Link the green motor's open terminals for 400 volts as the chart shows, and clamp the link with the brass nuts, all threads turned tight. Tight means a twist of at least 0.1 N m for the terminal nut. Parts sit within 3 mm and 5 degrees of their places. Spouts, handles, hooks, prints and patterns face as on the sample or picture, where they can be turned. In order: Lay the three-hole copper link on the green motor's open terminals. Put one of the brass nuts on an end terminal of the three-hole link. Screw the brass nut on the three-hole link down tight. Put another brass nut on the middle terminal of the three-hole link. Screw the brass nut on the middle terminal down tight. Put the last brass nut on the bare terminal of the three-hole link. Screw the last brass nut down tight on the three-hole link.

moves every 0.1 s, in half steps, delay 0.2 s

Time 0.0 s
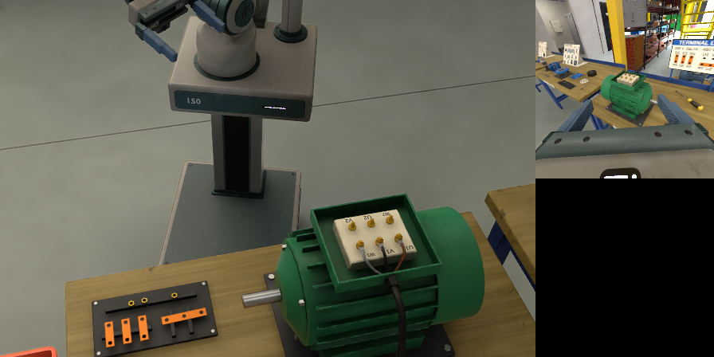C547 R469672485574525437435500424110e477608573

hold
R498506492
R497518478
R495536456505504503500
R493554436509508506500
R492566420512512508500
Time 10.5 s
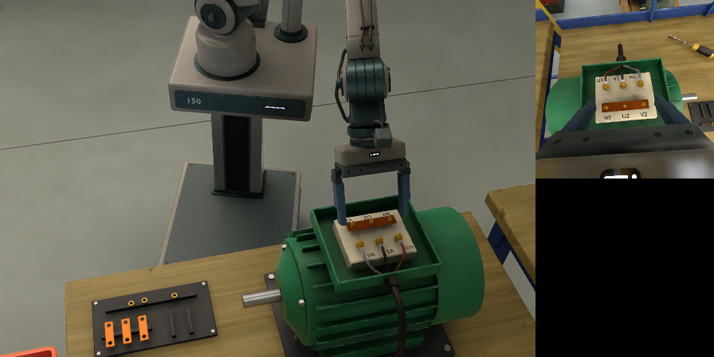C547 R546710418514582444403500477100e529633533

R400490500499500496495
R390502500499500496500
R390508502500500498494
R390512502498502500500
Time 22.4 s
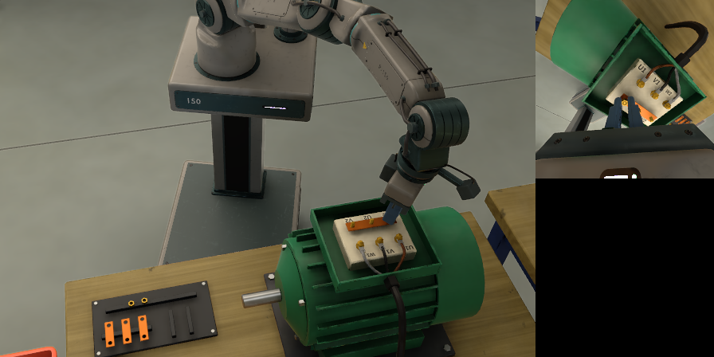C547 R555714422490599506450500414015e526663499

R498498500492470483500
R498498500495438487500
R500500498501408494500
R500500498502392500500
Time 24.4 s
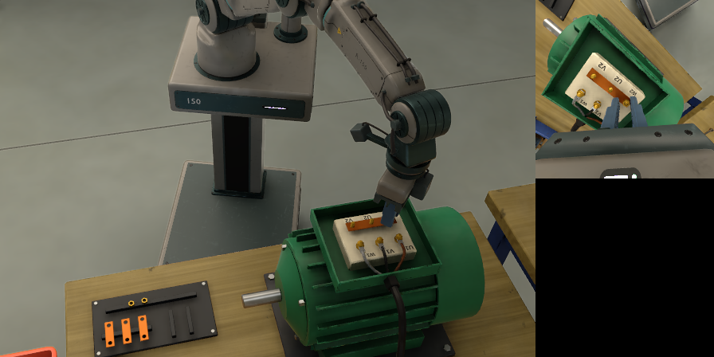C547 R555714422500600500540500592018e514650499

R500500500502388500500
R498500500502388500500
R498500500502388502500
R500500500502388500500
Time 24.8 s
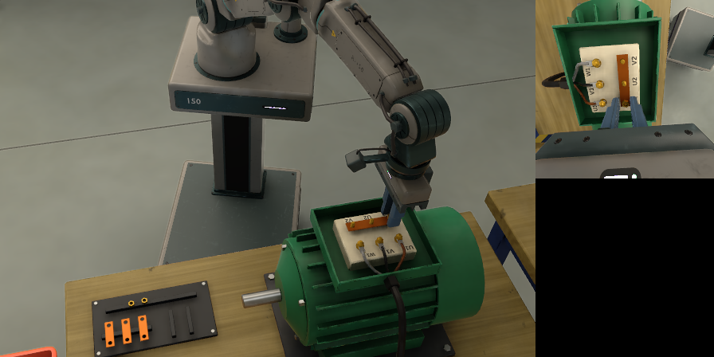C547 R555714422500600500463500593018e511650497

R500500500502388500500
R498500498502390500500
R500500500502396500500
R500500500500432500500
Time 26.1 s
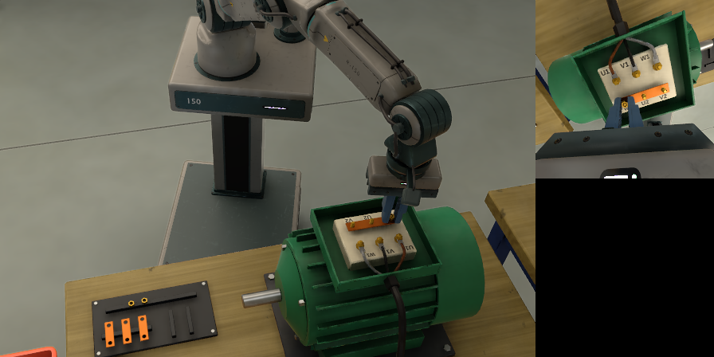C547 R556714422500600500400500500010e506651494

R498500500498594500500
R500500500498618500500
R500500500498618500500
R500500500498618500500
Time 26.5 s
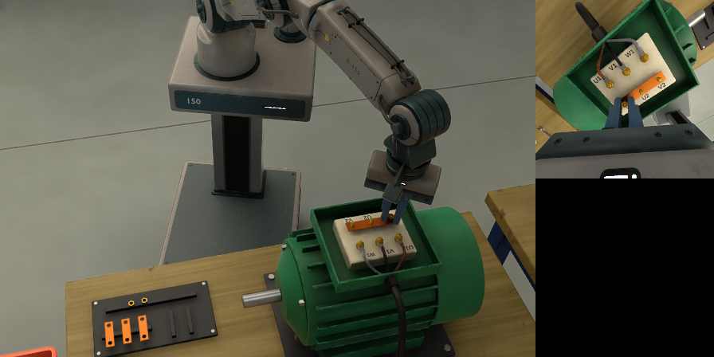C547 R555714422501600500408501540010e507651495

R502500500498618500500
R502500500498618500500
R502498498496618501500
R504498497496618501500e525500513
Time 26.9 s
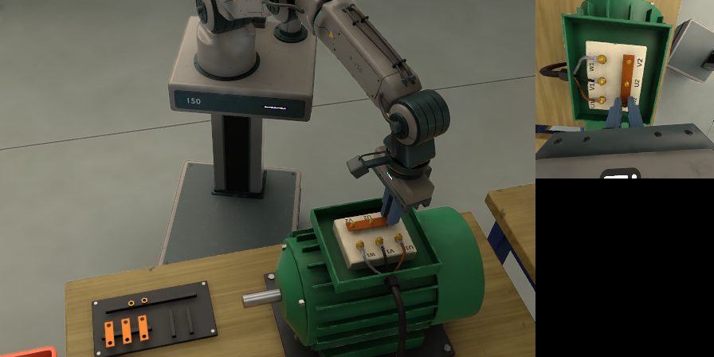C547 R555714422500600500468500595010e509650496

R504498497496618501500
R503498495496618499500
R503498495496618499500
R503498495496618499500
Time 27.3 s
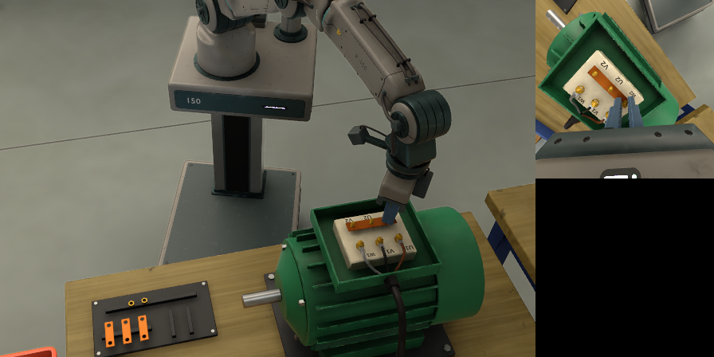C547 R555714422499600501548499588010e514650499

R503498493494618501500
R503498493494618501500
R503498493494618501500
R501498494494618499500
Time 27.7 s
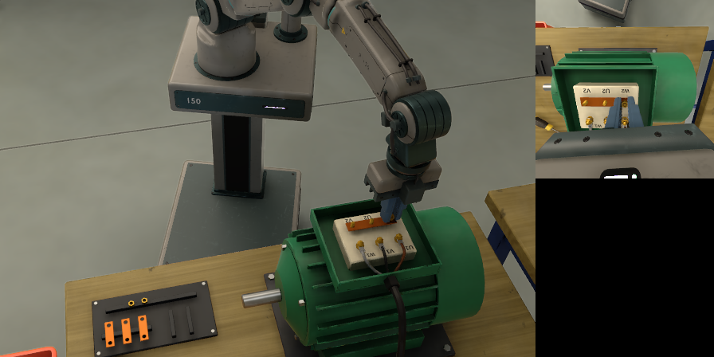C547 R555714423500600501597500524010e517651500

R501498494494618499500
R501498494494618501500
R499498496496618501500
R499498496496618501500
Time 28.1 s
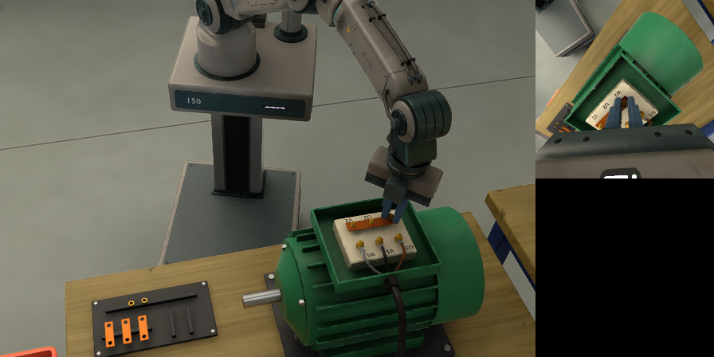C547 R556714422500600501583500444010e520651502

R499498496496618501500
R498498498496618501500e522510510
R498498498496618501500
R498498498496618501500
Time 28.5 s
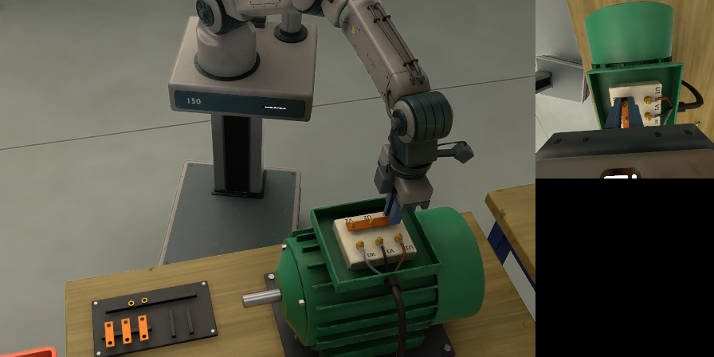C547 R556714422500600501515501401010e522653503

R498498500496618501500
R498498500496618501500
R498498502498612500500
R498496502498572500500
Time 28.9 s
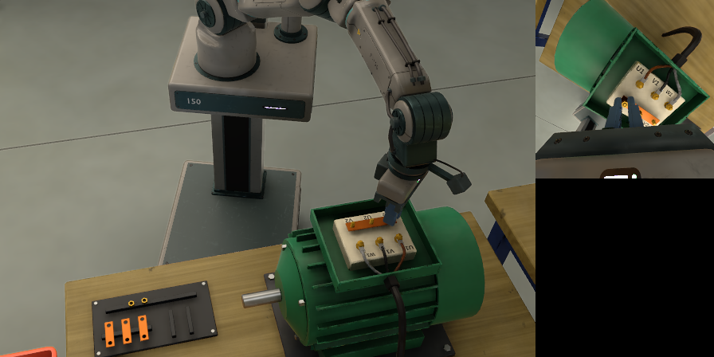C547 R556714421500600500437500422010e526655504

R498496502498530500500
hold
R499496504500500502500
hold
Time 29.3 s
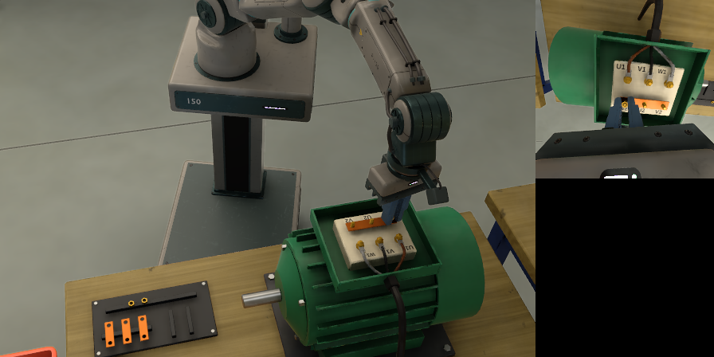C547 R555714421501600500410500456010e528655505

hold
R501496504500496500510
R499496504502486500508
R498498502502450502500
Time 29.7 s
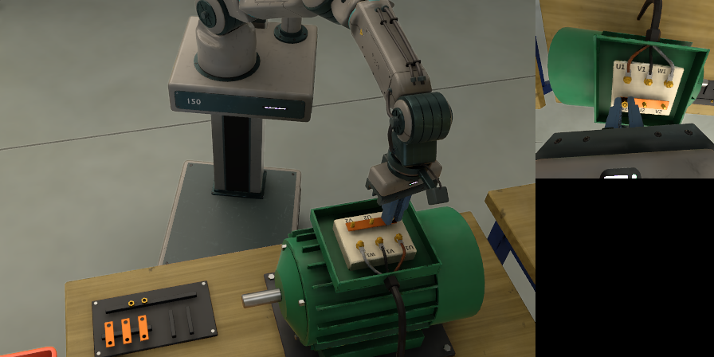C547 R555714421500600500410500457012e528655505

R498502498502412502500
R500500498502390500500
R498500500502384500500
R498500500502380500500
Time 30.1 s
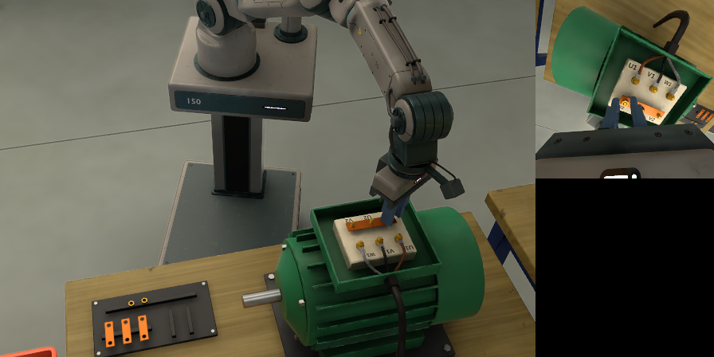C547 R555714422500600500436500423018e527655504

R498500500502380500500
R498498500502380500500
R498500500502382502500e491496494
R500500500502382502500
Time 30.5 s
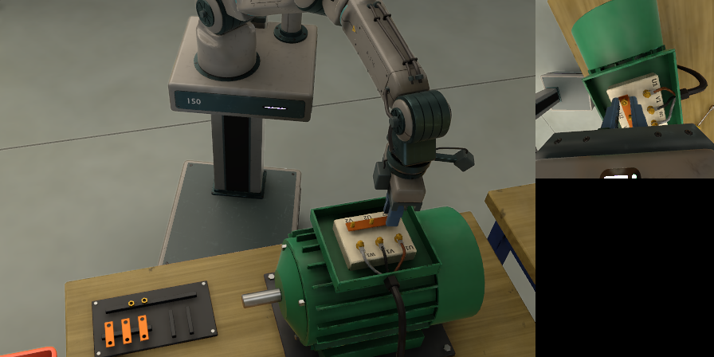C547 R555714422500600500514500401018e523652503

R502500500504382501500
R500498500504380499500
R498500498502380500500
R498500500502380500500
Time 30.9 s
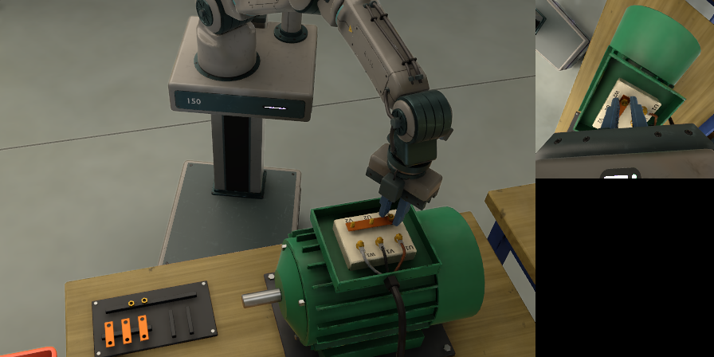C547 R555714422500600500583500444018e521651502

R500500502502382502500
R498500500502382502500
R500500500502382500500
R498498500502380500500
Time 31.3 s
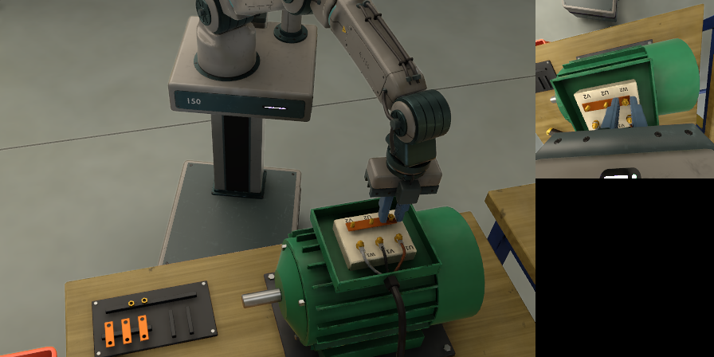C547 R555714422500600500597500524018e517650501

R500498500502380502500
R500500500502382502500
R500500500502382502500e491500494
R498500498502382500500
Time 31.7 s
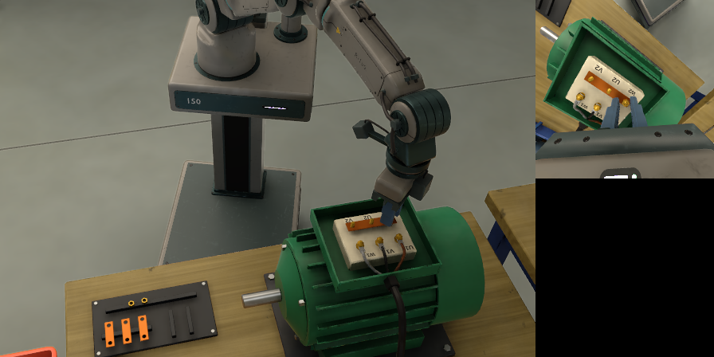C547 R555714422500600500547500588018e513650499

R500498500502380500500
R500500500504380499500
R498500500502384502500
R498500500502406502500
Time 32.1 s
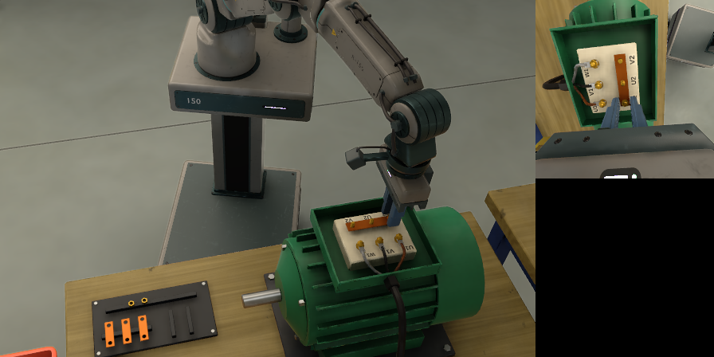C547 R555714422500600500466500594018e511650497

R500500502502430500500
R500500500500462500500
R500502498500486500500
R500500500500498500500
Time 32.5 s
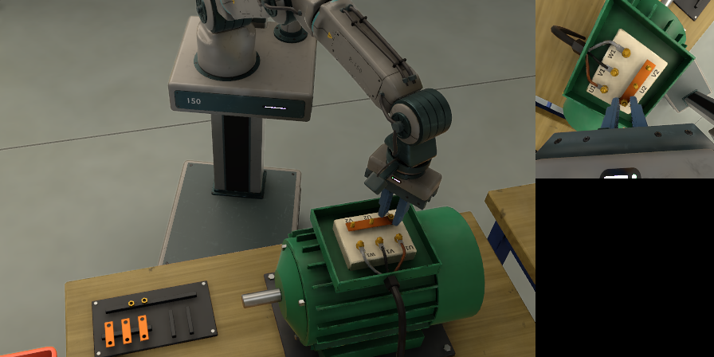C547 R555714422500600500418500558018e508650496

R500500502500500500482
hold
hold
hold
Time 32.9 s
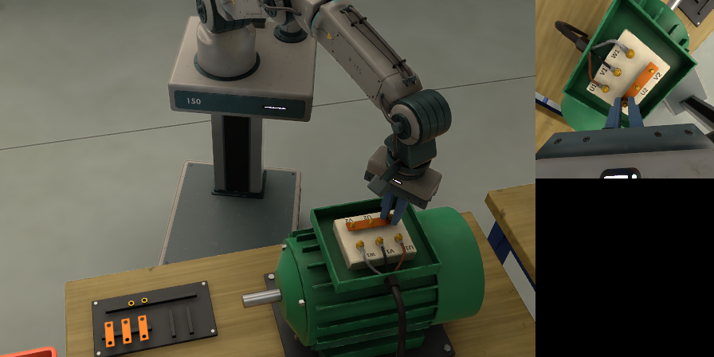C547 R555714422500600500417500555010e508650496

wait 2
R498500500500546500500
R500500500500590500500
R500500500498612500500
R500500500498614500500
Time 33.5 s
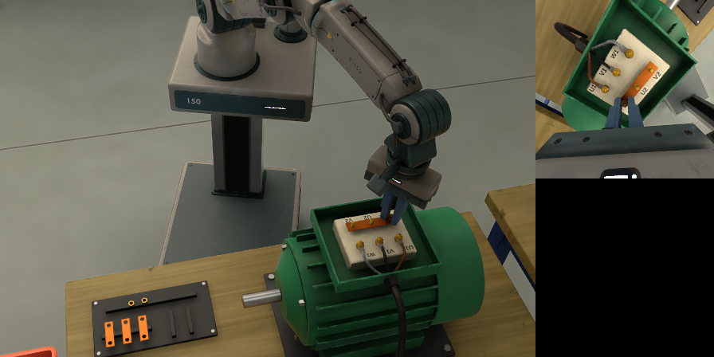C547 R555714422500600500423500563010e508650496

R500500500498614498500
R502500500498614498500
R502500498496614501500
R502500498496616501500e523502512
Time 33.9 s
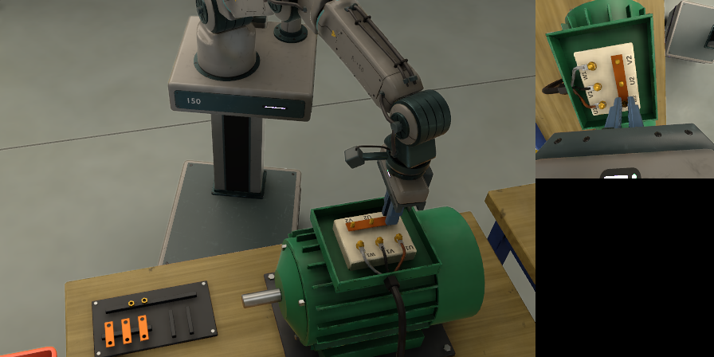C547 R555714422500600500491500600010e511650497

R502500498496616501500
R501500496496614499500
R501500496496614499500
R501500496496614501500
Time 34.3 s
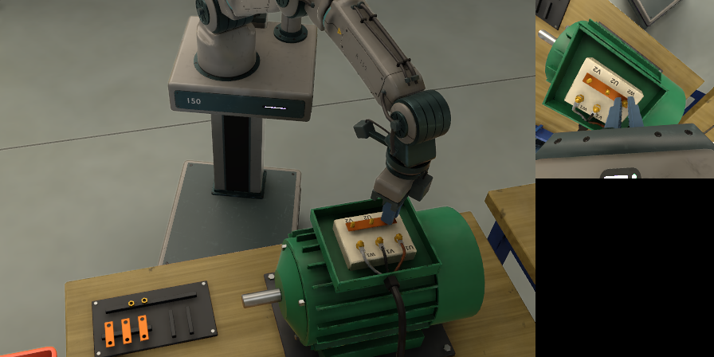C547 R555714422500600501566500575010e515650499

R499500496496614501500
R499500494496614501500
R499500494496616501500
R499500494496616501500
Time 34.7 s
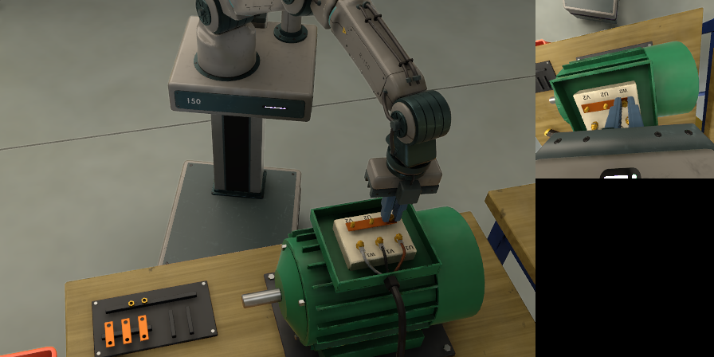C547 R555714422500600501600500505010e517651501

R499500496494614501500
R497500496496614501500
R497500496496614501500e522508508
R497500496498616500500
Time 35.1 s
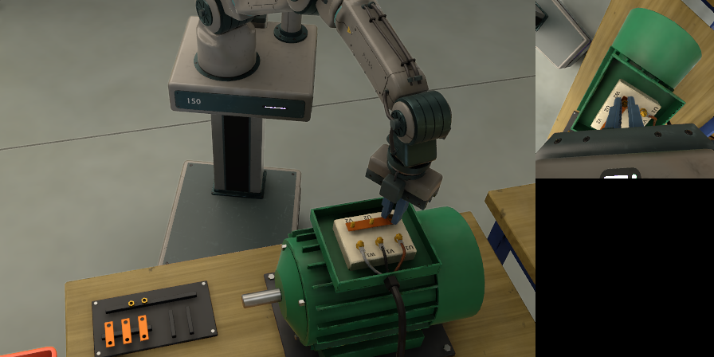C547 R556714422500600501573500431010e520651502

R495500497496616503500
R496500499496614501500
R496500499496614501500
R496500501498614500500
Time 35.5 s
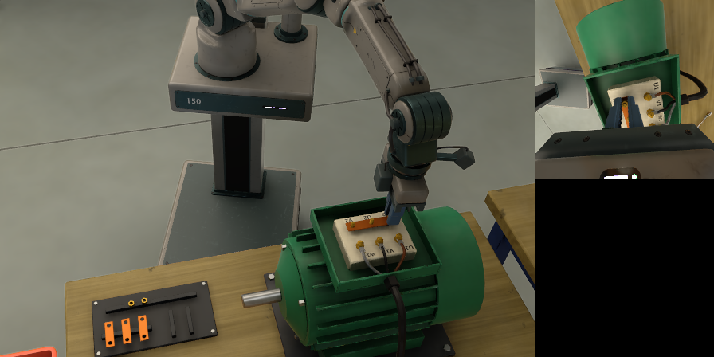C547 R556714422500600500500500400010e524653503

R496500501498616500500
R496500501498608502500
R496500501498570502500
R496500501498528502500
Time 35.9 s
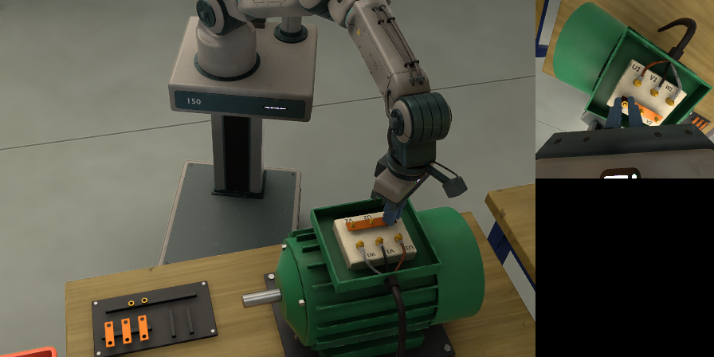C547 R556714421501600500428501430010e526654504

hold
hold
R496500503500498502510
R496500503500488502508
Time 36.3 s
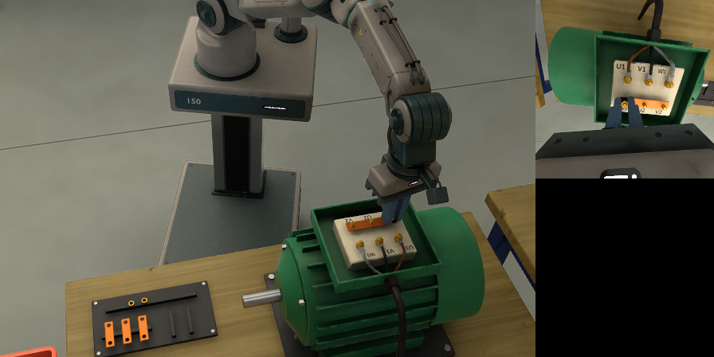C547 R555715421500600500410500456010e528655505

R498500502502452500500
R500500500502412500500
R498498498502388500500
R498498500502382502500
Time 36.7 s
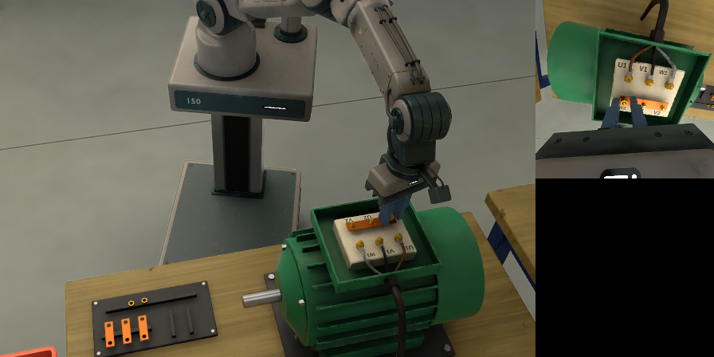C547 R555715422500600500417500445018e527655505

R500498500502382502500e491496496
R500498500502382500500
R500500500504380499500
R498500500504380499500
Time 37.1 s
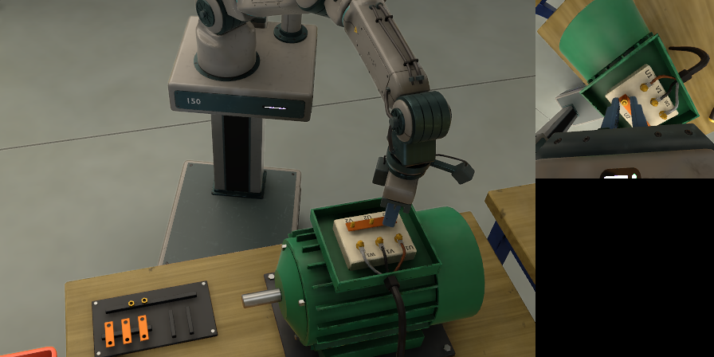C547 R555714422500600500482500402018e524653504

R498500500502382502500
R500500500502382502500
R500498500502380500500
R498500498502380500500
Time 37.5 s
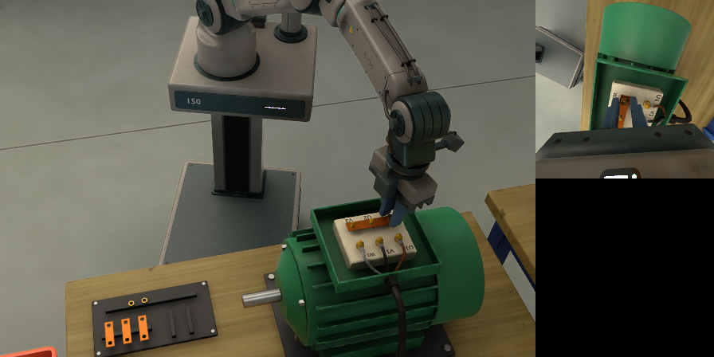C547 R555714422500600500561500421018e521652502

R498500500502382500500
R500500502502382502500
R500500500502382502500
R500500500504380501500e491502494
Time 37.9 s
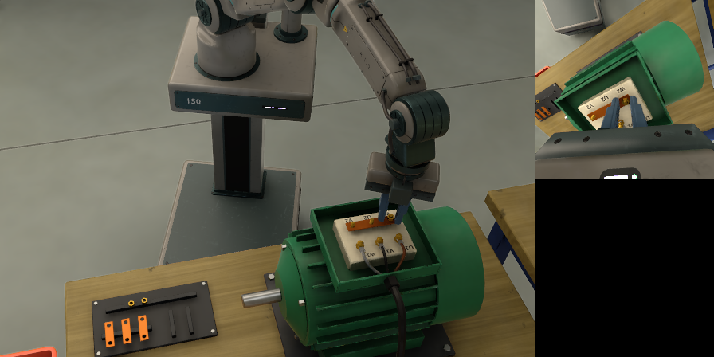C547 R555714422500600500600500493018e518650501

R498498500504380499500
R500500500502380500500
R498500500502382500500
R498500500502382502500
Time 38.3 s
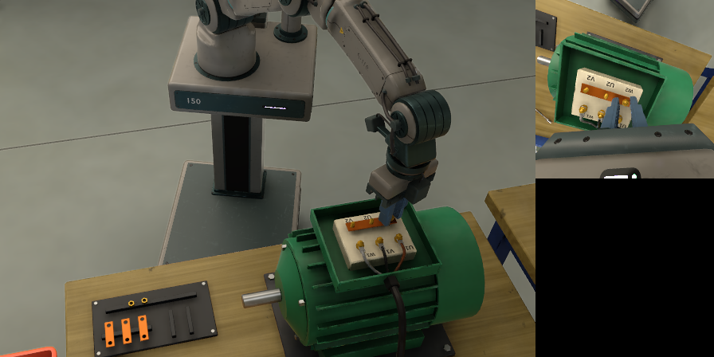C547 R555714422500600500572500569018e515650499

R500498500502382502500
R500500500502380500500
R500500500502380500500
R498500500502386500500
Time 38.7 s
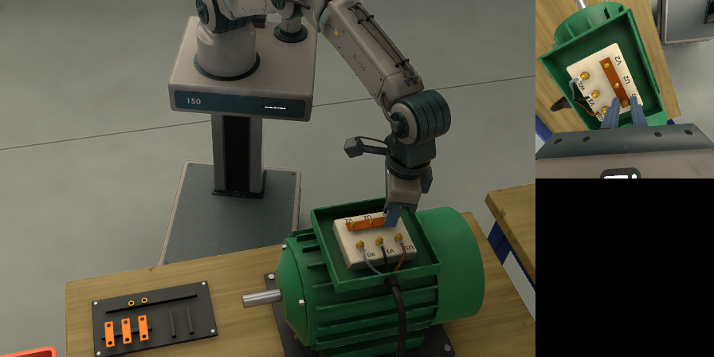C547 R555714422500600500497500600018e512650498

R500500500502406500500
R500500500502430500500
R500500500500460500500
hold
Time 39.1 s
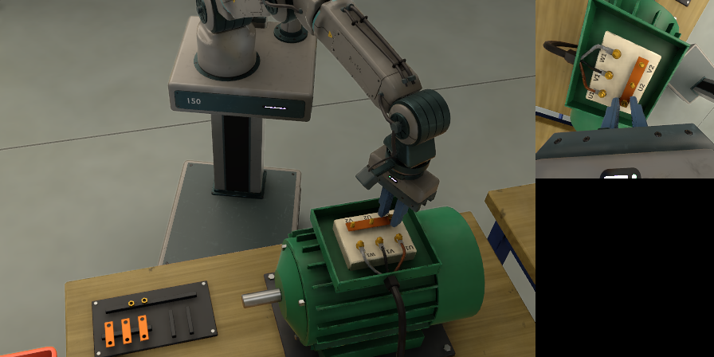C547 R555714422500600500428500569018e508650496

hold
R500498500500500500482
hold
hold
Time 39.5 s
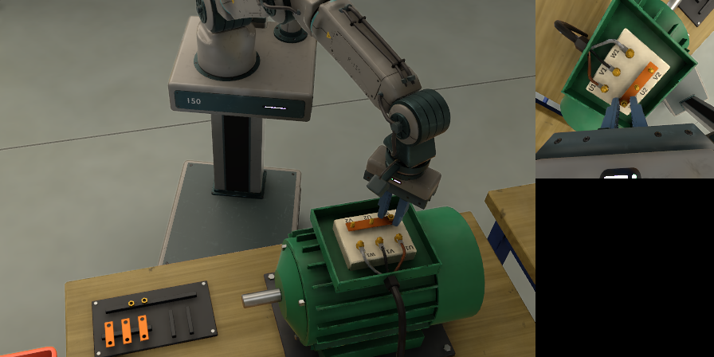C547 R555714422500600500417500555018e507650496

hold
hold
hold
R498500500500546500500
R498500500500590500500
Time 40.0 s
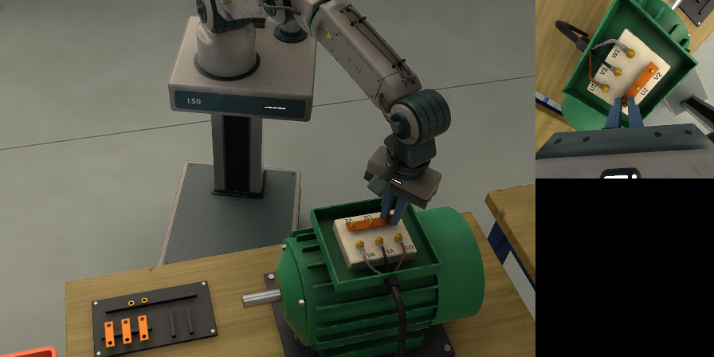C547 R555714422500600500417501555010e507650496

R500500500498614500500
R500500500498614500500
R500500500498614500500
R500500500498614500500
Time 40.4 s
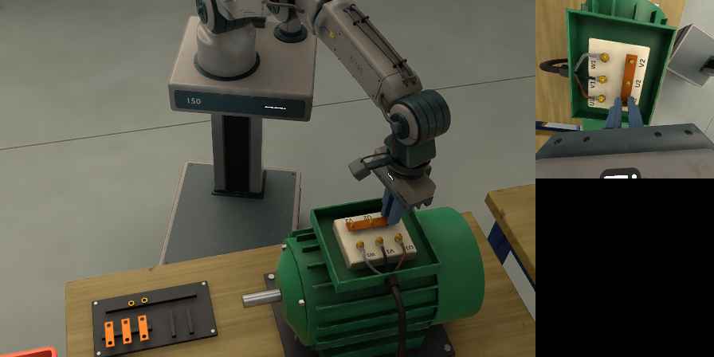C547 R555714422500600500462500593010e509650496

R502500498496614501500
R502500498496614501500e523502512
R502500498496614501500
R501500496496614499500
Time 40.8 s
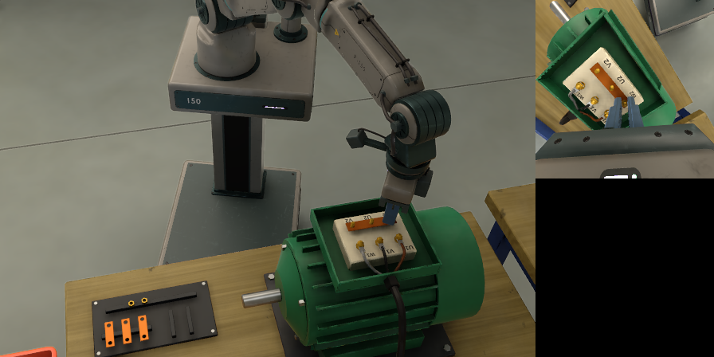C547 R555714422500600501540500591010e512650498

R501500496496614499500
R499500496496616499500
R499500496496616501500
R499500496496614501500
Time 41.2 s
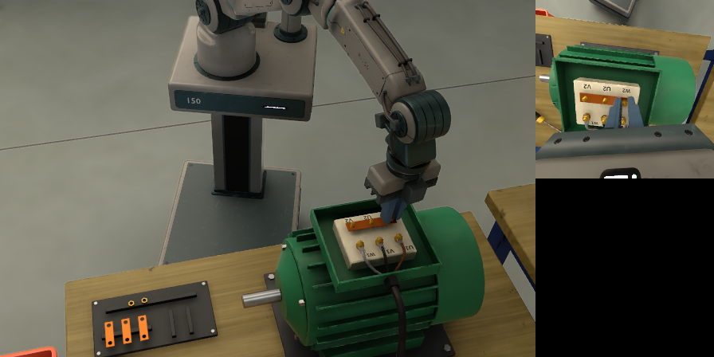C547 R555714422500600501594500534010e516650500

R499500496496614501500
R499500496496614501500
R499500496496614501500
R497500496496614501500
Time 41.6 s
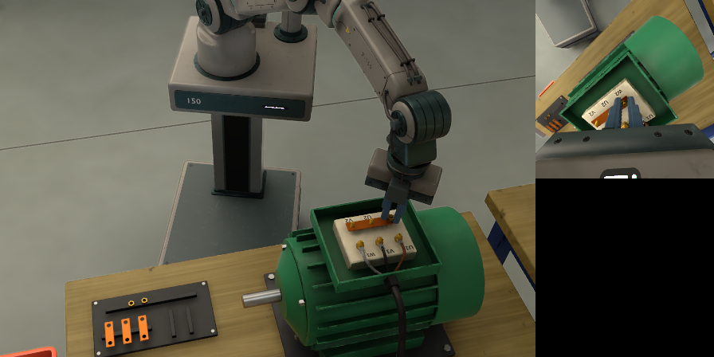C547 R556714422500600501590500456010e519651501

R497500496496616501500
R497500496496616501500e520508510
R497500496496614501500
R498500498496614501500
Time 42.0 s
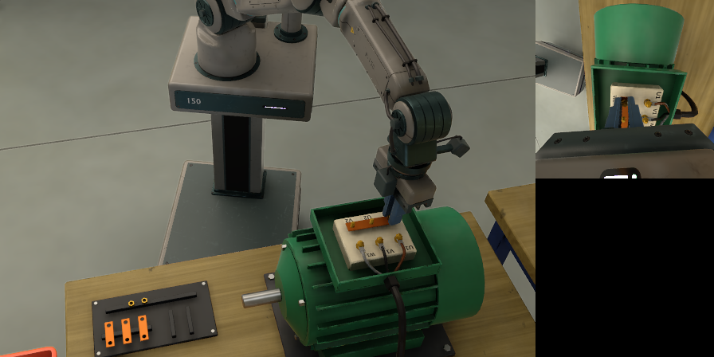C547 R556714422500600501530500405010e522652502

R498500498496614501500
R498500498496614501500
R498500500498614500500
R498500500498608500500
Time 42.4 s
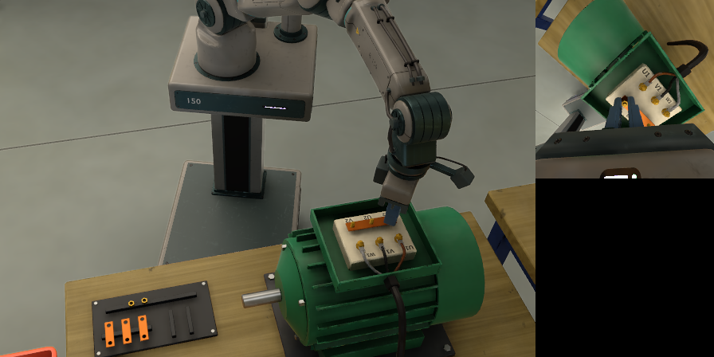C547 R556715422501600500452500412010e525654504

R498500500498570500500
R498500500498528502500
hold
hold
